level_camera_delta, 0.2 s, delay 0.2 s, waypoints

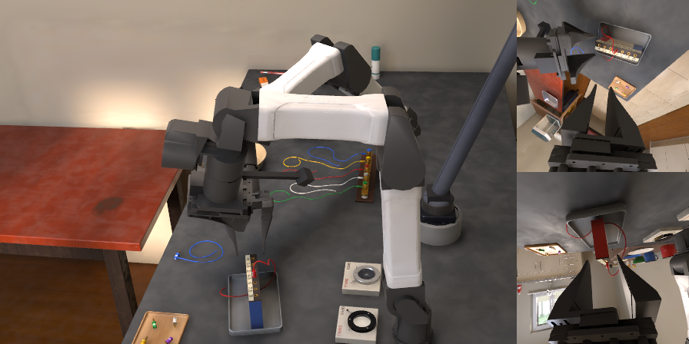R -78 858 1079, 5 67 -74, 100 1 8, 46. L -82 726 988, -22 91 35, -1 35 -94, 21. Camera 1764, -4 54 84, 100 7 0

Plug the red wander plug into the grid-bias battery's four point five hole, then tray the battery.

R497456515498500501500 L500500501500500500500
